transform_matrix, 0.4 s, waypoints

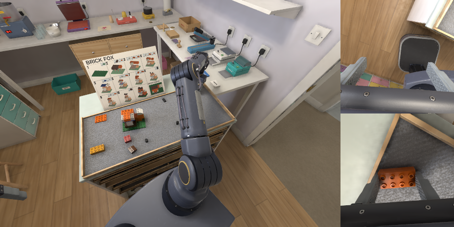R 454 -637 30, 0 0 -100, -97 -23 0, 62. L 328 290 234, 0 0 -100, 0 -100 0, 110. Base. Head -40 52. Camera 29 -50 660, 47 -40 -79, -65 -76 0
right matrix: 0.228 -0.974 -0.003 0.454 -0.974 -0.228 0.003 -0.637 -0.003 0.002 -1.000 0.030; gripper: 0.062
left matrix: 1.000 0.000 -0.002 0.328 0.000 -1.000 0.000 0.290 -0.002 0.000 -1.000 0.234; gripper: 0.110
base: 0.000 0.000 0.000
head: -0.706 0.911

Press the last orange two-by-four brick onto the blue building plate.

right matrix: 0.227 -0.974 0.003 0.454 -0.974 -0.227 -0.001 -0.637 0.002 -0.002 -1.000 0.037; gripper: 0.053
left matrix: 1.000 0.000 -0.001 0.328 0.000 -1.000 0.000 0.290 -0.001 0.000 -1.000 0.234
head: -0.705 0.911
